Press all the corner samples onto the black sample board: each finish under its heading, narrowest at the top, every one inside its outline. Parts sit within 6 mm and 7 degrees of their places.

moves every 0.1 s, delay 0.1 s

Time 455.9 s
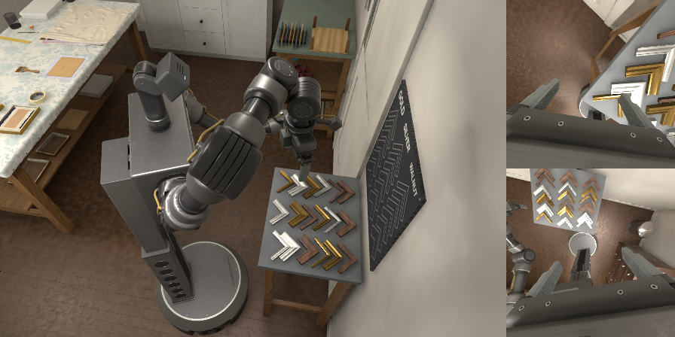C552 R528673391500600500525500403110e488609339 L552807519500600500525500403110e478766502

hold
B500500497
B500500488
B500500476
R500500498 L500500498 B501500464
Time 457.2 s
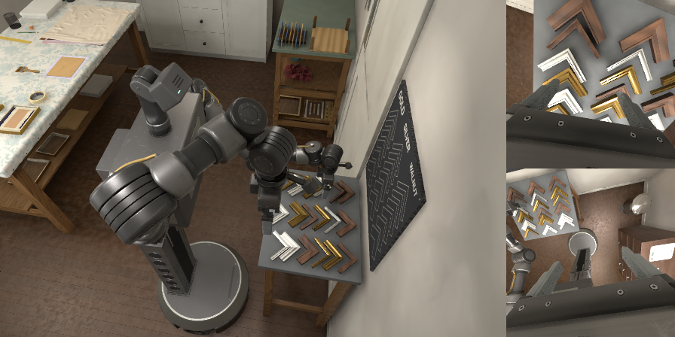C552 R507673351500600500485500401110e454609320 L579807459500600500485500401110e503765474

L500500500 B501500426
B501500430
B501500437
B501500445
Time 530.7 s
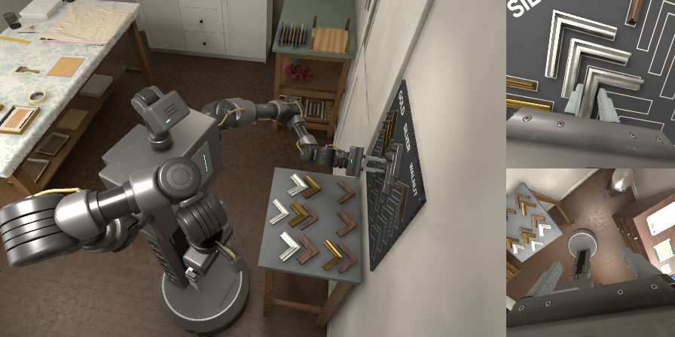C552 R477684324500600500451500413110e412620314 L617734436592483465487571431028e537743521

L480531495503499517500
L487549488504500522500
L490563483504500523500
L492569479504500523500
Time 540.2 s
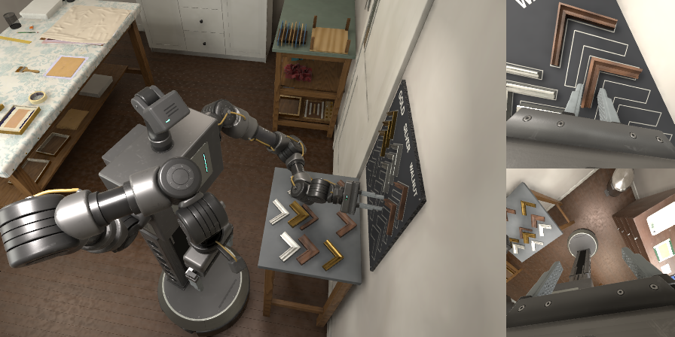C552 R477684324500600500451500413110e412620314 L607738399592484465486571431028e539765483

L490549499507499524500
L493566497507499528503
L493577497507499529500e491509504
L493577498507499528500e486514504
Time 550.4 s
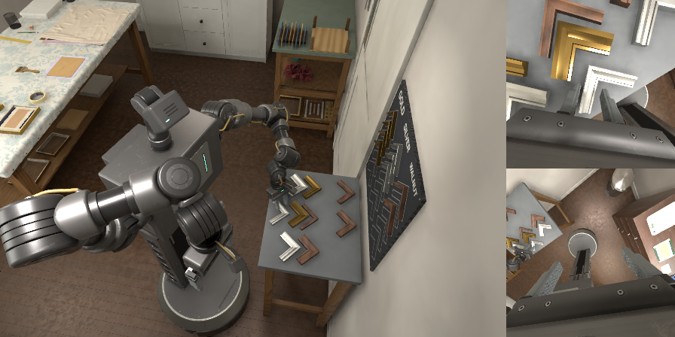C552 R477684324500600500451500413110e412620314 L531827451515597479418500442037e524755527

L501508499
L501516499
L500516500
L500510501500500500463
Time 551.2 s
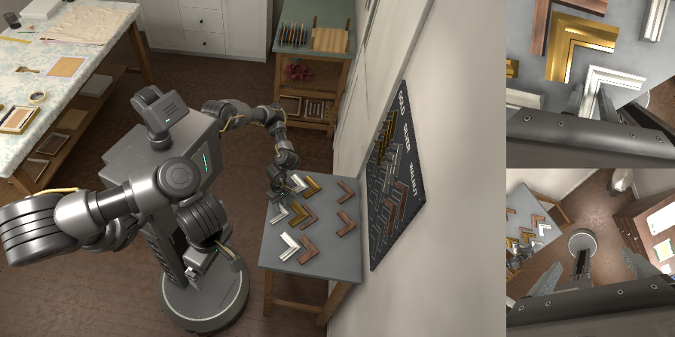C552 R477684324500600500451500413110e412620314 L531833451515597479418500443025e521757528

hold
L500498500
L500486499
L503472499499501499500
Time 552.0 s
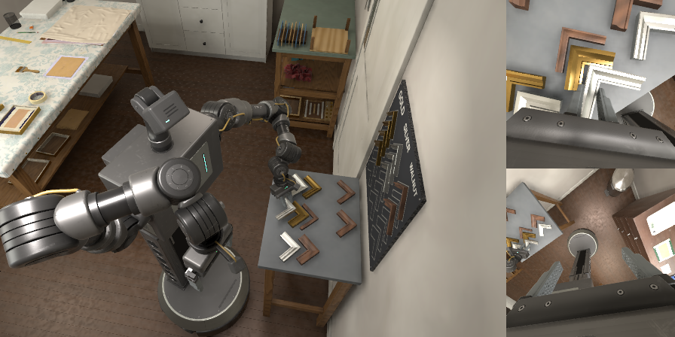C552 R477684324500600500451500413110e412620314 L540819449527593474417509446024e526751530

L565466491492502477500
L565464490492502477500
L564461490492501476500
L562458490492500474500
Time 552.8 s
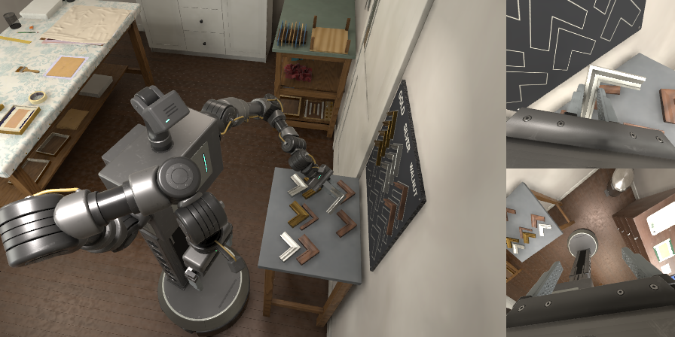C552 R476684324500600500451500413110e412620314 L590786442577548458437550441024e517752536

L536449495494495471500
L529448495495495471500
L522449496495495471500
L518451496496495471500
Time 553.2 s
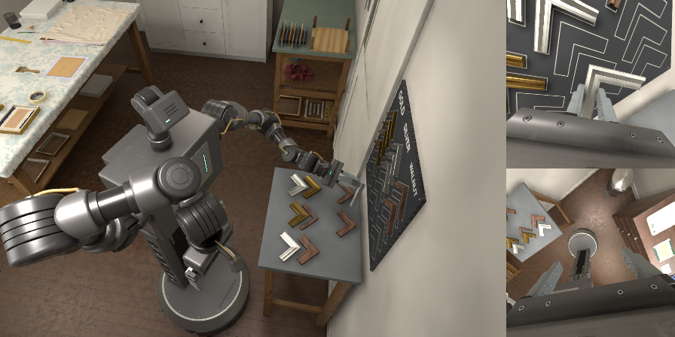C552 R477684324500600500451500413110e412620314 L604765439591510460464566434024e513765527

L513460497497496477500
L510470497498497484500
L506484499
L502494500500499497500
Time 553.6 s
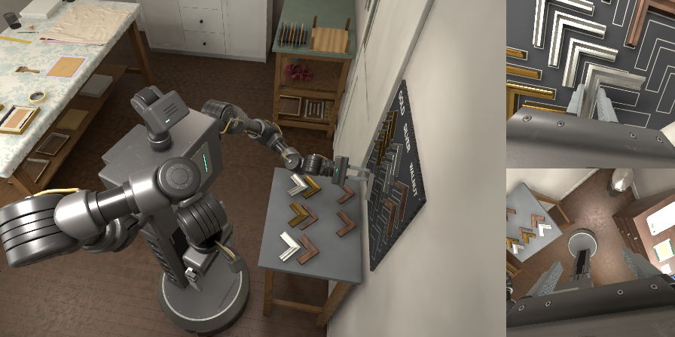C552 R477684324500600500451500413110e412620314 L609750438592483465487571431024e514773517

hold
hold
hold
L510501498499500501509
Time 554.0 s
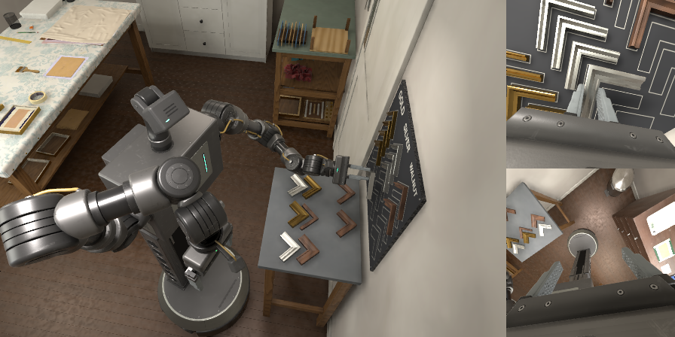C552 R476684324500600500451500413110e412620314 L609749438592482465488571431024e514773516

L519501497
L522500496
L518500496
L514500497e510494496
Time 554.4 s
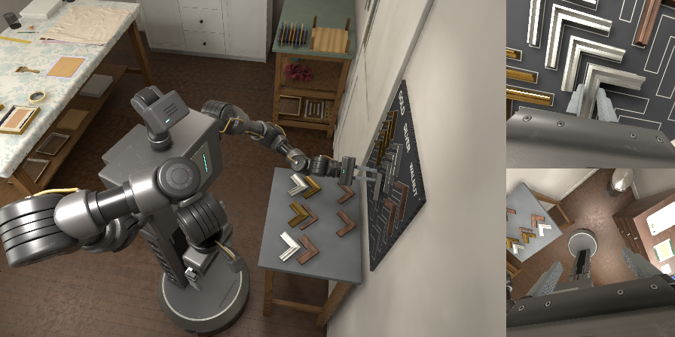C552 R477684324500600500451500413110e412620314 L616749437592482466488570430025e517773513

L510500498e508495498
L506499500e504497499
L503499500
L503499500500500500509
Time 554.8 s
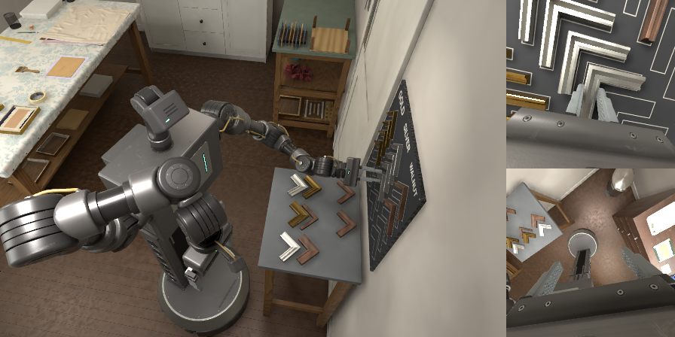C552 R476684324500600500451500413110e412620314 L620750436592482465487570430025e520771512

hold
hold
hold
hold
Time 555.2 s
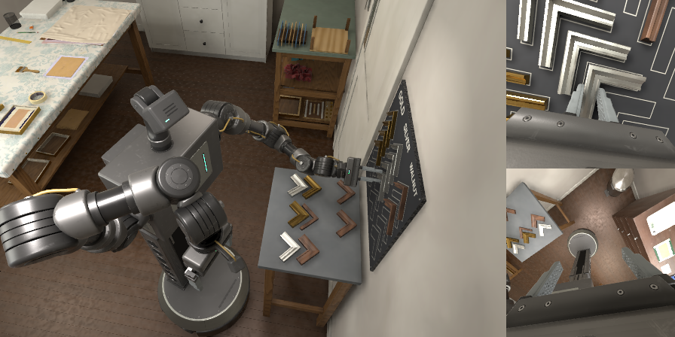C552 R476684324500600500451500413110e412620314 L620749436592482465487570430025e520771512

L501500500500500500510
L501500500500500500508
L500500500
hold
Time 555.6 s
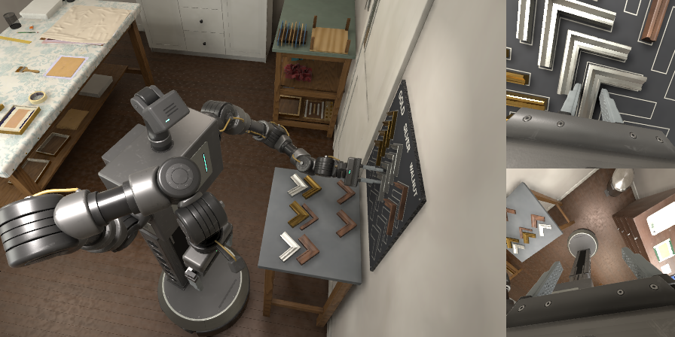C552 R477684324500600500451500413110e412620314 L621750436592482465487570430035e521771511

hold
hold
hold
hold
L486500503
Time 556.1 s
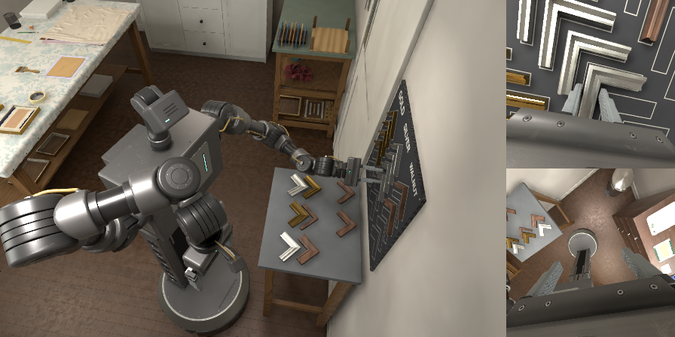C552 R477684324500600500451500413110e412620314 L621749436592482465487570430033e521771511

L473502506500500501500
L473511509502500509500
L483523513503500518503
L492540519504500525500
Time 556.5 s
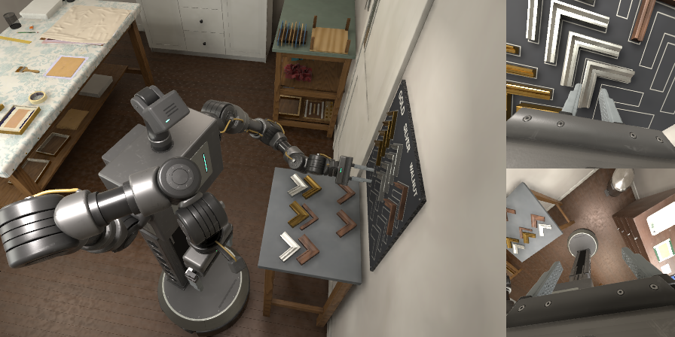C552 R476684324500600500451500413110e412620314 L612752439593491465481570431033e516771516

L498555524505500528504
L502563528505500529500
L503565532505500529500
L503564534506499530500
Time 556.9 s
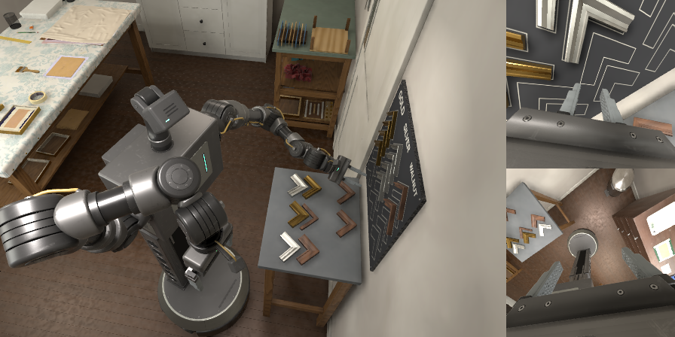C552 R477684324500600500451500413110e412620314 L611775449589529465455562436037e516760529

L502562534506499530500
L502559534505500530500
L502557534505500531500
L501553534505500531500
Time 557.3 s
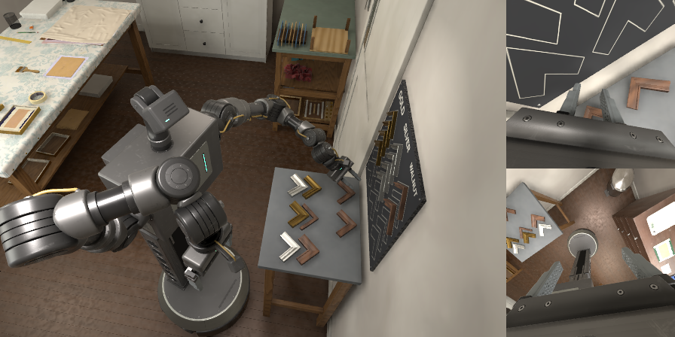C552 R476684324500600500451500413110e412620314 L613800463570565469433543439037e521750534

L500549532506500531500
L499543529506500530500
L497538524505500529500e538492459
L497529516504500524500e537487458
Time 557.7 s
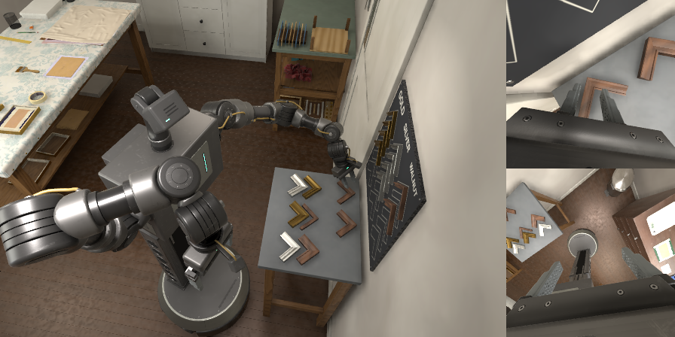C552 R477684324500600500451500413110e412620314 L613820476537590475421516441037e532748524

L498519510504500519500
L498510505503500511500
hold
hold
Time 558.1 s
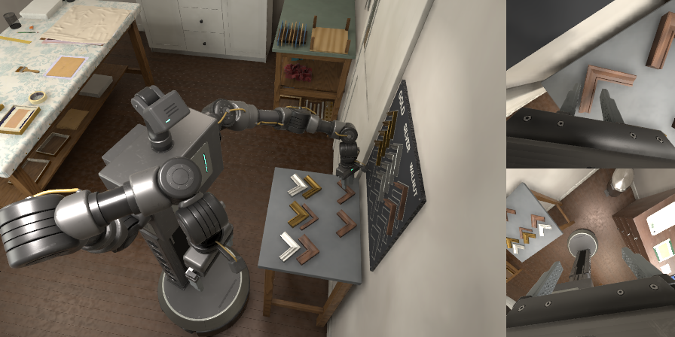C552 R477684324500600500451500413110e412620314 L612827479515596478419500442037e544744509

hold
L500500501
L500504500
L500512500
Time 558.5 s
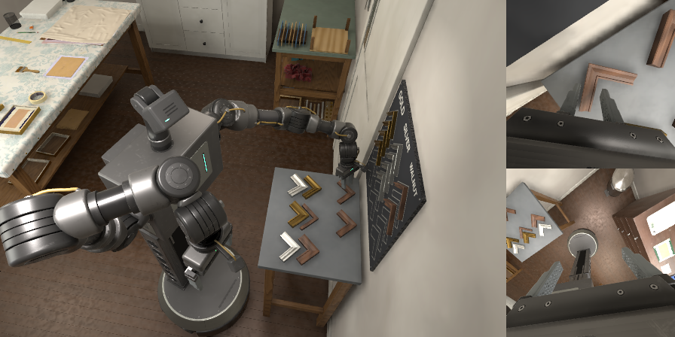C552 R476684324500600500451500413110e412620314 L612827480516596479419500442037e545744508

L500516500
L500514500
L500508501500499500463
hold
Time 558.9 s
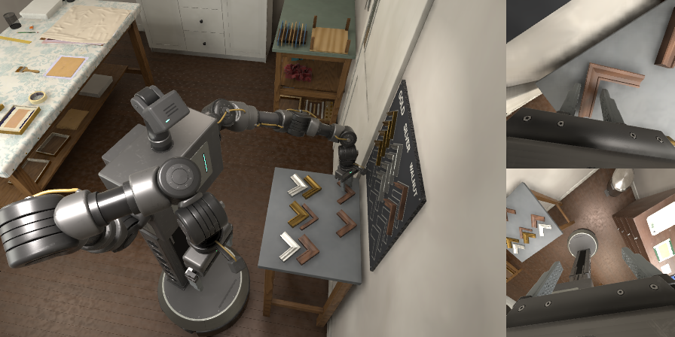C552 R477684324500600500451500413110e412620314 L612832480515596479419500441037e545746506

hold
hold
hold
hold
L500493500
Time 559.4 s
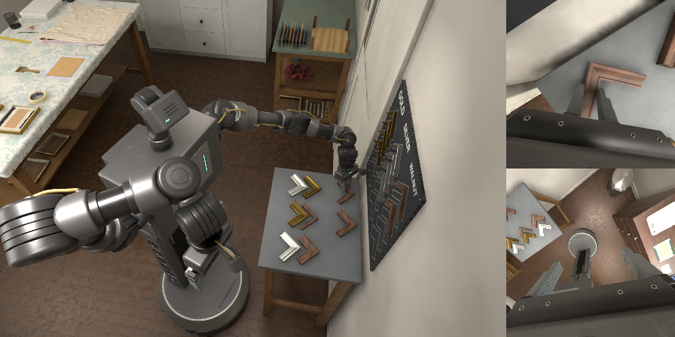C552 R477684324500600500451500413110e412620314 L612833480515597479419500441024e545746505

L500479500
L499471496500501497500
L497473490498503489500
L493477482497504483500e469511541
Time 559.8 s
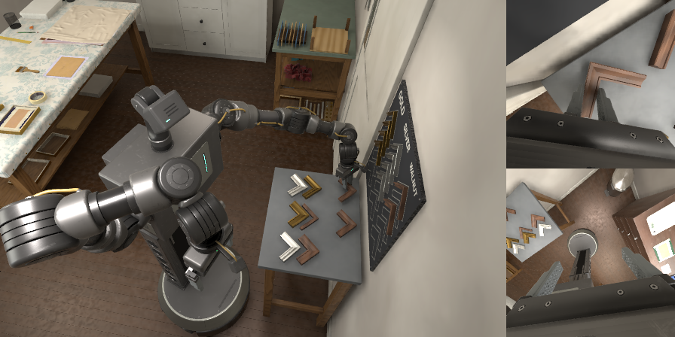C552 R477684324500600500451500413110e412620314 L612826479517596479419501441024e544744510

L489475468495504477500e463516540
L486472455494504473500
L483468444493504472500
L483464440493503472500
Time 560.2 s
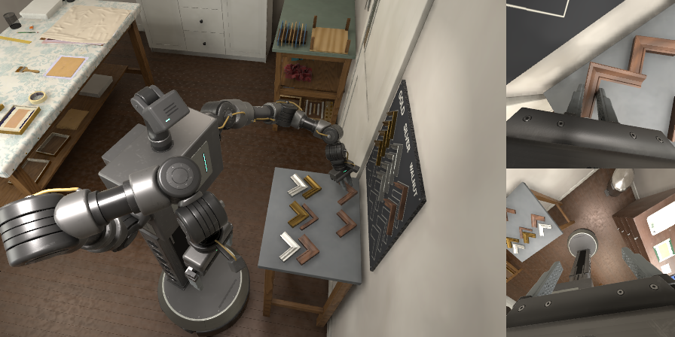C552 R477684324500600500451500413110e412620314 L608816467543586473420523445024e530749525

L484461438493503473500
L485459441493502474500
L488456443493501475500
L490453445493500475500
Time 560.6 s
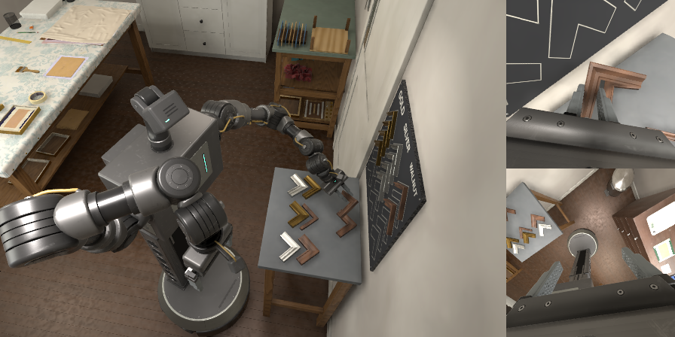C552 R476684324500600500451500413110e412620314 L602800443570561464431547445024e522758527

L492451447494500476500
L494449448494499476500
L497446450494498476500
L499445452495497475500
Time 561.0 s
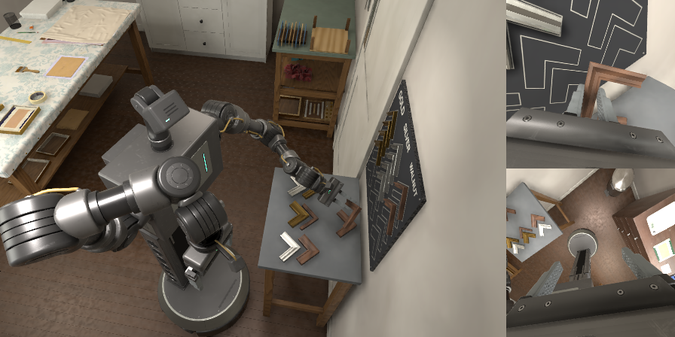C552 R477684324500600500451500413110e412620314 L598780421586532459449561440024e517774512

L503442453495496474500
L507444457495496475500
L510456468495496478500
L511472480497497483500e509498472
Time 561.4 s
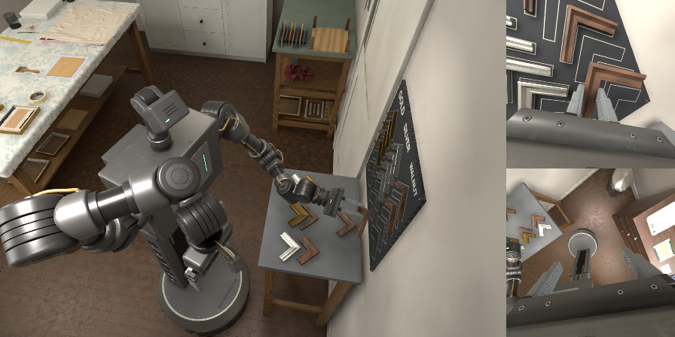C552 R476684324500600500451500413110e412620314 L599757403593498462474570433024e516784485

L507487491498499490500
L503496498
L500500500500500500500
hold
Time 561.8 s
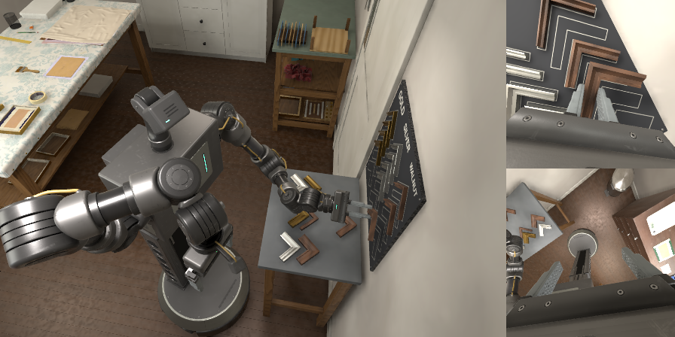C552 R477684324500600500451500413110e412620314 L602750397592481465487571430024e519783477

hold
hold
hold
hold
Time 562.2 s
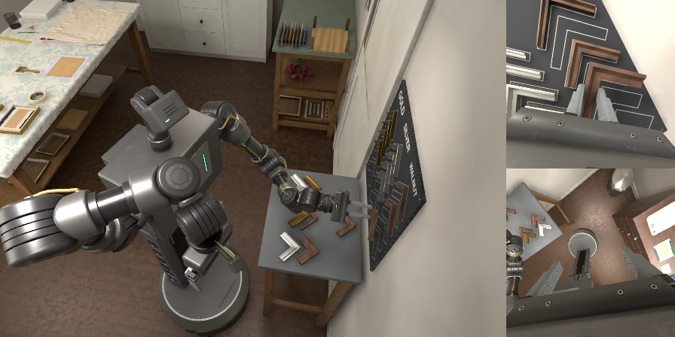C552 R476684324500600500451500413110e412620314 L602750397592482465487571430024e519783477

L501501501
hold
hold
L501500500500500500509
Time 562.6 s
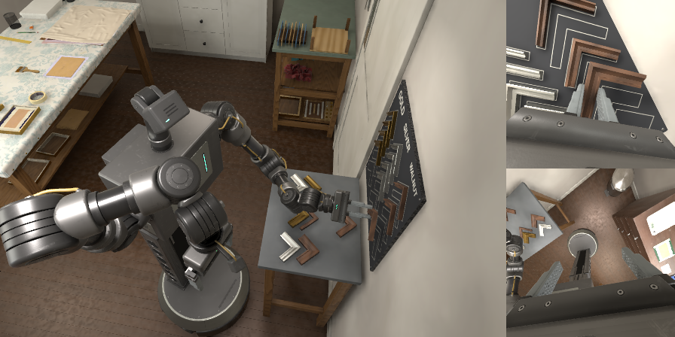C552 R477684324500600500451500413110e412620314 L602750397592482465487571430024e519783477

L510500499
L519500497
L521500497
L519500497500501500500
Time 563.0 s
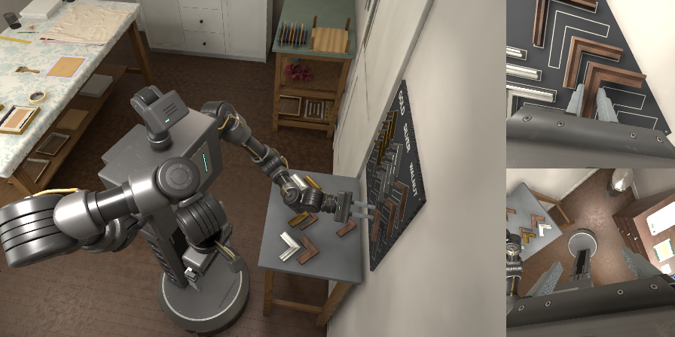C552 R476684324500600500451500413110e412620314 L606750397592482465488571430025e521782477

L515500497
L510499498
L506500499500500500509
L504499500
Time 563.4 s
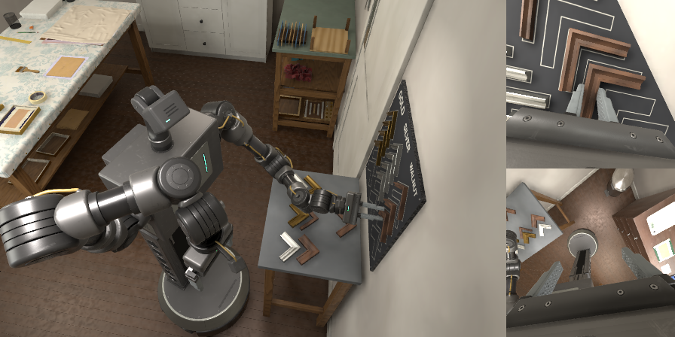C552 R477684324500600500451500413110e412620314 L613750395592482464487571430025e524780475

hold
hold
hold
hold
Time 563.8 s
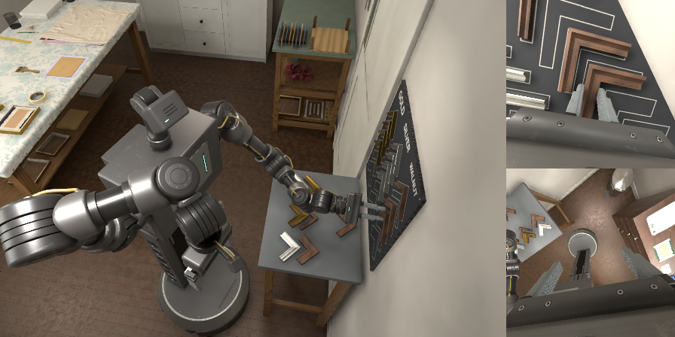C552 R476684324500600500451500413110e412620314 L613750395592482464487571431025e524779475

hold
L501500501500500500510
L501500501500499500508
hold
L500500500499500500500
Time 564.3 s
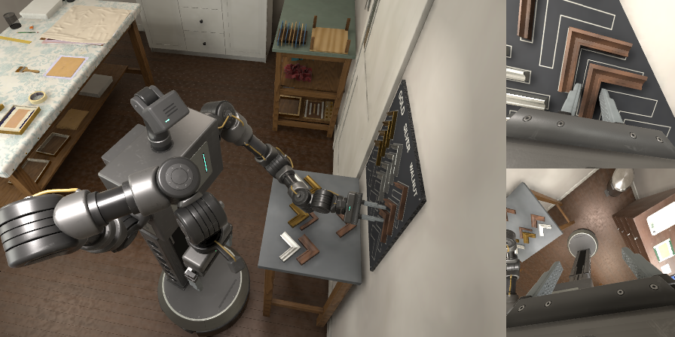C552 R476684324500600500451500413110e412620314 L614750395592482464487571431033e524779475

hold
L500499500500500500500
L500499500
hold
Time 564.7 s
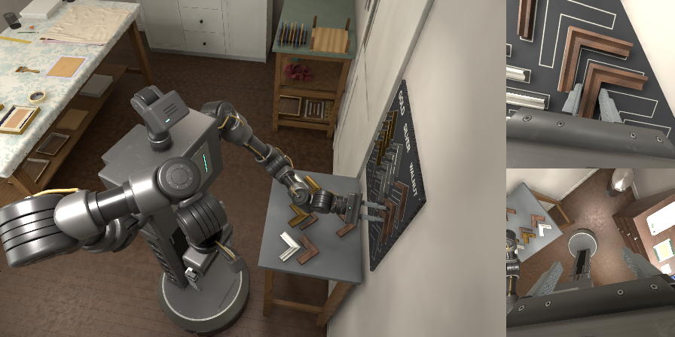C552 R476684324500600500451500413110e412620314 L614750395592482465487570430033e524779475

hold
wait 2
L499500500
hold
L499499500
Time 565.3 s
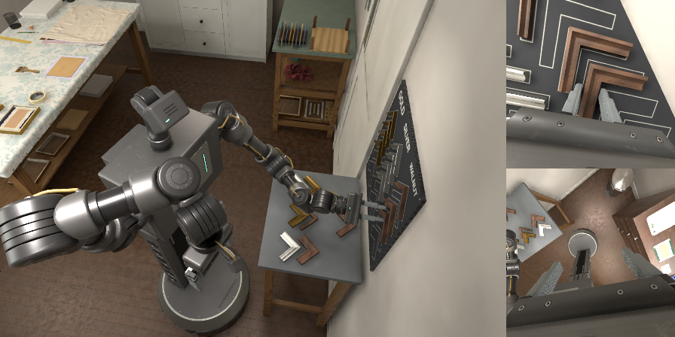C552 R477684324500600500451500413110e412620314 L614750395592482465487570430033e524779475

hold
hold
hold
L498500501
L495500501500500500467
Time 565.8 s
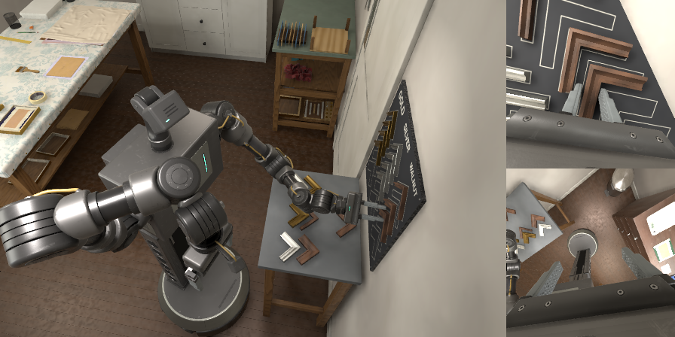C552 R477684324500600500451500413110e412620314 L613750395592482465487570430033e524779475

hold
hold
hold
L498499501
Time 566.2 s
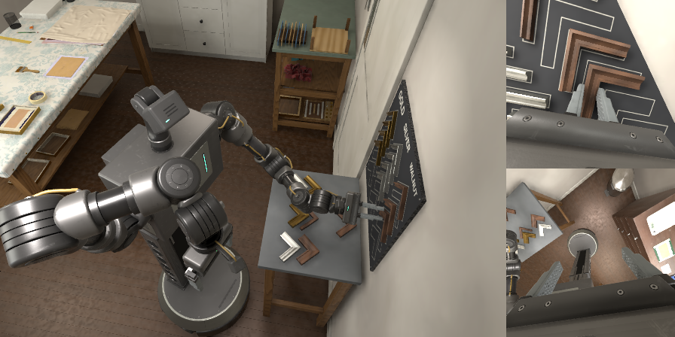C552 R477684324500600500451500413110e412620314 L612750395592482465487570430024e523780475

L488499503
L479500504
L483500503
hold
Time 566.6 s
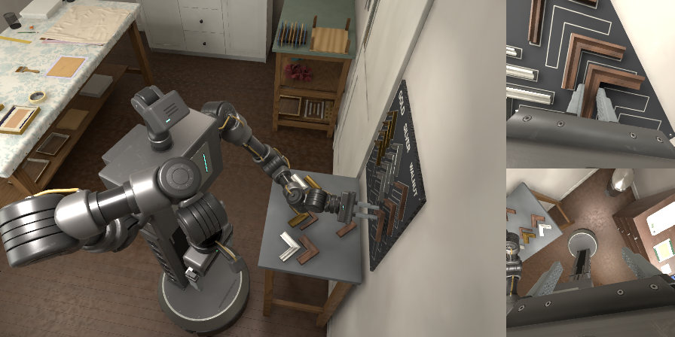C552 R477684324500600500451500413110e412620314 L607750397592482465487570430024e521781476

hold
L501501500
hold
hold
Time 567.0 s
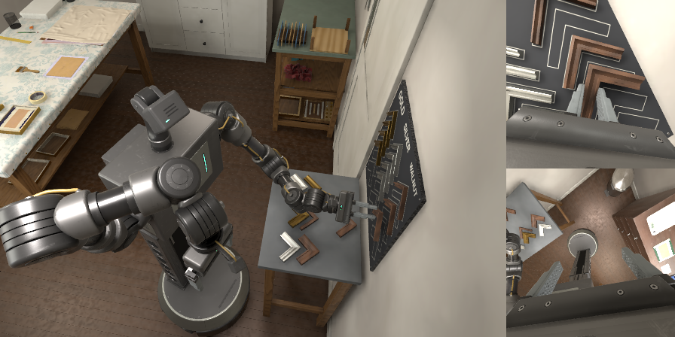C552 R477684324500600500451500413110e412620314 L606750397592482465487570430024e520782477

L501498499500500500509
L503497497
L508498496
L513500496
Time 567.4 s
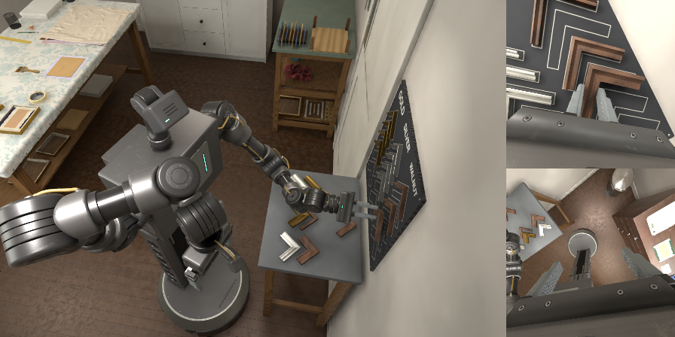C552 R476684324500600500451500413110e412620314 L607749396592482465487570430025e521782476

L514500497
L511499498
L506500499
L503499500500501500509
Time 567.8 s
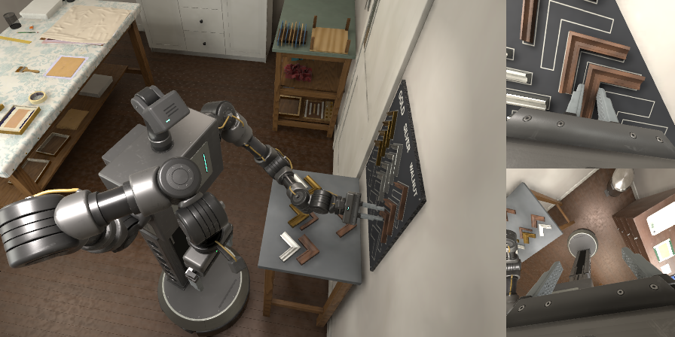C552 R477684324500600500451500413110e412620314 L612749395592482465487570430025e523780474

hold
L502500500500500500500
hold
hold
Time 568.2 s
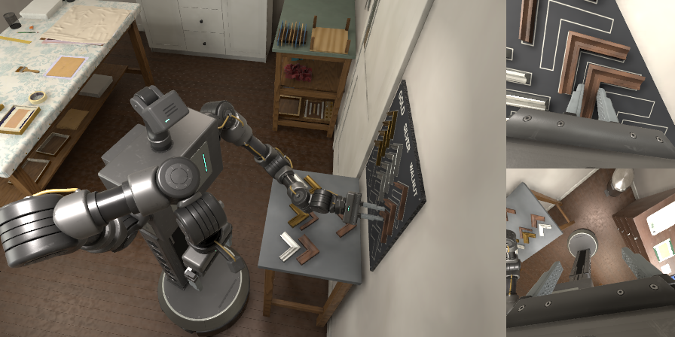C552 R476684324500600500451500413110e412620314 L612749395592482464487571430025e524780475

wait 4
L502500500500500500510
L502500500500500500508
hold
L500500500
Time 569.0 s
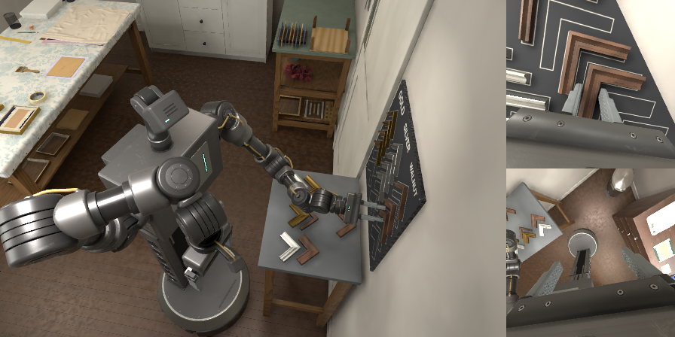C552 R476684324500600500451500413110e412620314 L613749395592482464487571430035e524779475

hold
hold
hold
hold
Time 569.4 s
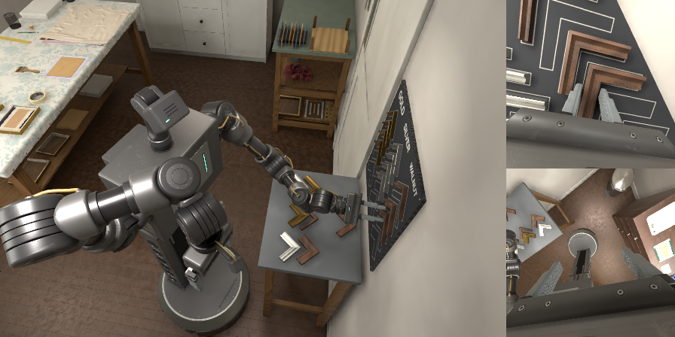C552 R477684324500600500451500413110e412620314 L613749395592482464487571430033e524779475

hold
L486500503e495503504
L473502506500500502503e489508509
L472512513501500509500e486509515
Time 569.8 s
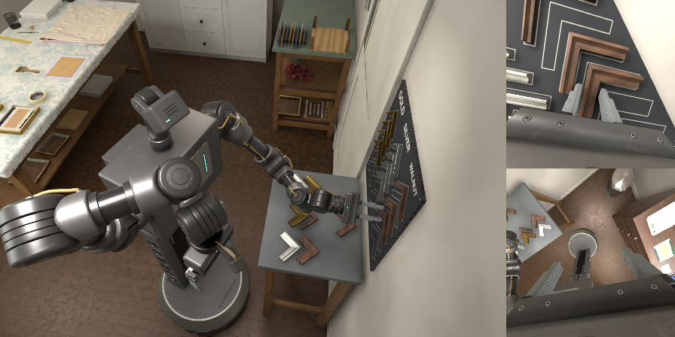C552 R477684324500600500451500413110e412620314 L609750395592482464486571430033e523780475

L480524521503500516504e488506520
L488539531504499520500e489502532
L492550539504500522500e490498542
L494554544504500522500e491493552
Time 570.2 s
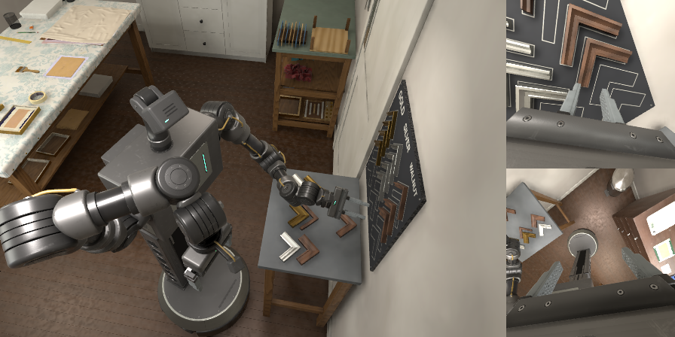C552 R476684324500600500451500413110e412620314 L602762405593505464471568433037e518783484

L493552546504500522500
L491549547504500521500
L489547547504500520503
L488546549504500521500
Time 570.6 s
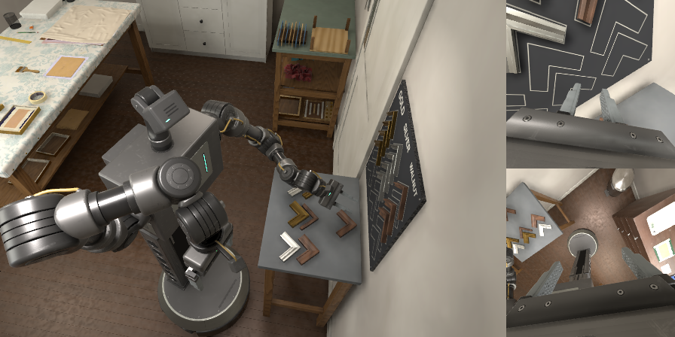C552 R477684324500600500451500413110e412620314 L598783424587535465451560437037e515778507

L487545551504500521500
L484543553504500522500
L482542553504500522500
L480538554504500522500
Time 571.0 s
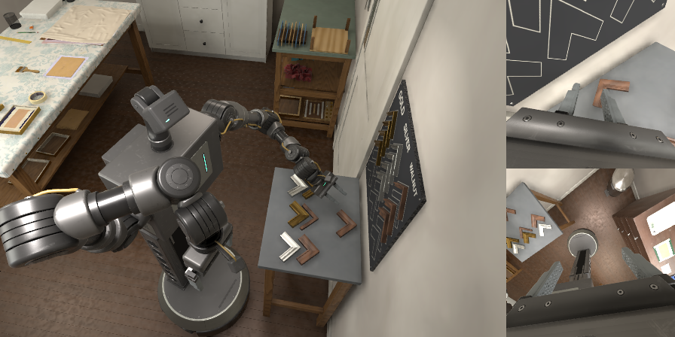C552 R477684324500600500451500413110e412620314 L592801445573560468435547440040e513764528

L477536554504500523500
L474533555504500524500e507459524
L472531555504500525500
L470529554505500526500
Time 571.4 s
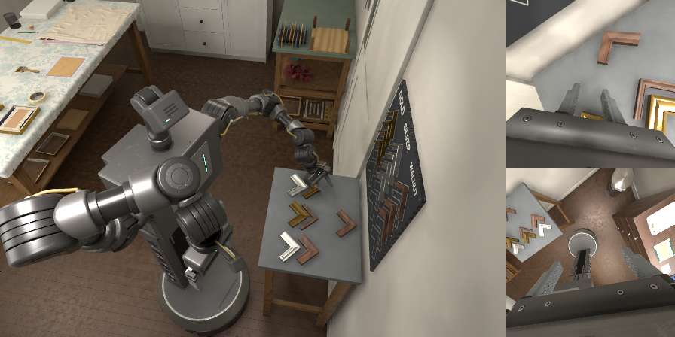C552 R476684324500600500451500413110e412620314 L583815468551582472424528442040e515748540

L471526549505500527500
L477522534504500523500
L485517519503500518500
L493510506502500510500
